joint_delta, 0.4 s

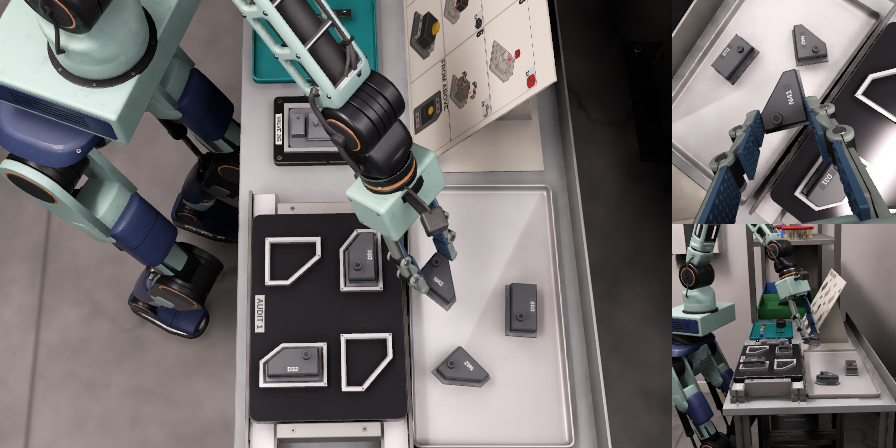R joints 8 19 -8 116 2 20 3, 551 -143 141, 40 -14 -91, -33 -94 0, 44. Torso joints 374. Camera 571 -528 1229, -13 34 -93, 94 35 0

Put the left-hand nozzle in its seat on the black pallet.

R381518360491446523715490
